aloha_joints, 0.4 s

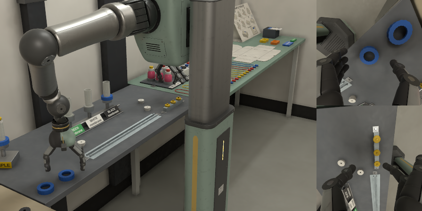R joints 98 82 -126 129 -68 -16 -47, 314 -383 140, -2 0 -100, -100 0 2, 66, tips 0 -43 145, 23 103 129, 0 41 146, -23 102 129. L joints 76 86 -124 123 -47 -25 -17, 257 407 51, -1 0 -100, 71 71 -1, 104, tips 0 62 145, 23 -60 147, 0 -60 147, -23 -60 147. Torso joints 796. Base. Camera -738 1305 806, 51 -77 -38, -84 -55 -1
[1.323, 1.493, -2.170, 2.152, -0.829, -0.438, -0.294, 0.82, 0.000, 0.062, 0.145, 0.023, -0.060, 0.147, 0.000, -0.060, 0.147, -0.023, -0.060, 0.147, 1.704, 1.432, -2.192, 2.251, -1.179, -0.271, -0.813, 0.52, 0.000, -0.043, 0.145, 0.023, 0.103, 0.129, 0.000, 0.041, 0.146, -0.023, 0.102, 0.129, 0.796, 0.000, 0.000, 0.000]

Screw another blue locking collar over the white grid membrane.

[1.314, 1.482, -2.173, 2.143, -0.816, -0.440, -0.295, 0.79, 0.000, 0.058, 0.145, 0.023, -0.056, 0.147, 0.000, -0.057, 0.147, -0.023, -0.056, 0.147, 1.704, 1.432, -2.192, 2.251, -1.179, -0.270, -0.813, 0.52, 0.000, -0.042, 0.145, 0.023, 0.103, 0.128, 0.000, 0.041, 0.146, -0.023, 0.102, 0.129, 0.796, 0.000, 0.000, 0.000]
